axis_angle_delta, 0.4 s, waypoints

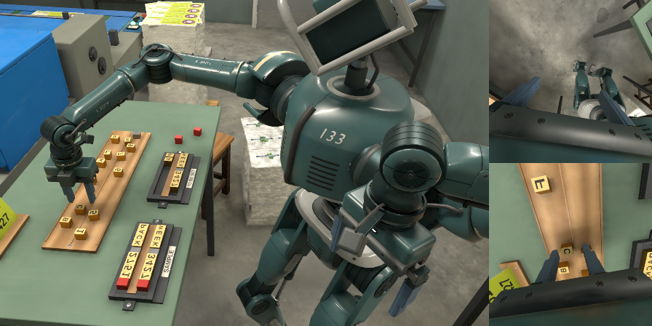R 540 -363 943, -1 -1 -100, -86 51 1, 44. L 223 273 1192, 0 0 -100, 0 -100 0, 110. Base. Camera 548 459 1639, -41 -67 -62, -87 50 4

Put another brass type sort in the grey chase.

right position: 1.3 0.3 -0.6; rotation: 0.48 -0.88 0.05 0.6
left position: 0.0 0.0 0.0
base: 0.0 0.0 0.0
